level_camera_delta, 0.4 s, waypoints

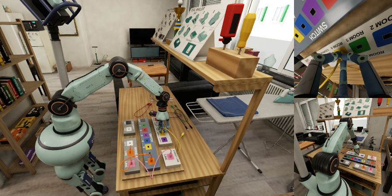R 112 693 736, 2 96 -29, 81 15 56, 2, tips 0 -13 145, 3 2 141, -9 7 144. Base. Camera 1580, 0 50 87, 100 0 0

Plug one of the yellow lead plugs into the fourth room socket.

R501503500501500501499t500499500i501501500m499500500 B500500500
